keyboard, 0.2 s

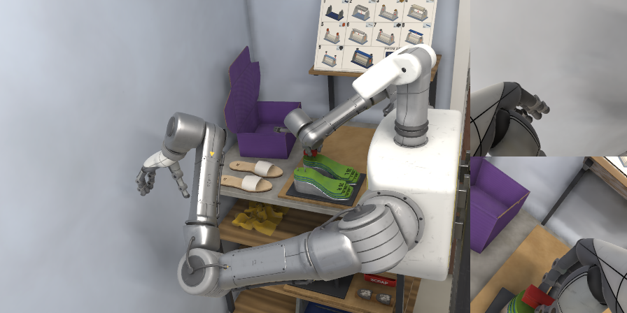R 142 995 1596, 6 99 10, 45 -12 88, 13, tips 16 35 134, 25 64 136, 7 64 135, -11 58 131. L -296 765 1118, 0 100 0, 92 0 -39, 104, tips 9 10 133, 25 -112 135, 6 -113 135, -11 -113 131. Base. Camera 1119, -8 52 85, 99 14 0

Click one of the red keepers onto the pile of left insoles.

R> f4 x13 thumb 3 21 -10 index -2 -11 -5 middle -1 -7 -3
